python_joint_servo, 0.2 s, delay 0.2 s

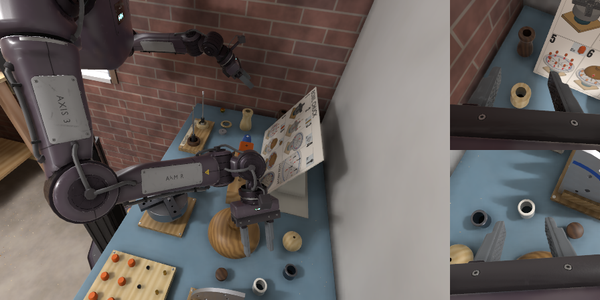R joints 7 37 -39 90 44 -89 73, 450 -400 114, 10 -61 -79, -99 -17 0, 50. L joints -13 26 -8 119 -9 -55 34, 524 232 239, 74 0 -67, 0 -100 0, 60. Torso joints 946. Base. Camera 296 -654 680, 13 73 -67, 99 -11 8
right.servo_j([0.126, 0.649, -0.678, 1.563, 0.770, -1.559, 1.271])
right.gripper.move(0.050)
left.servo_j([-0.220, 0.450, -0.145, 2.076, -0.153, -0.958, 0.590])
left.gripper.move(0.060)
torso.move(0.946)
base.move(0.000, 0.000, 0.000)

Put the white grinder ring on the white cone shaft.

right.servo_j([0.246, 0.518, -0.663, 1.305, 0.791, -1.600, 1.373])
left.servo_j([-0.221, 0.451, -0.145, 2.078, -0.153, -0.957, 0.590])
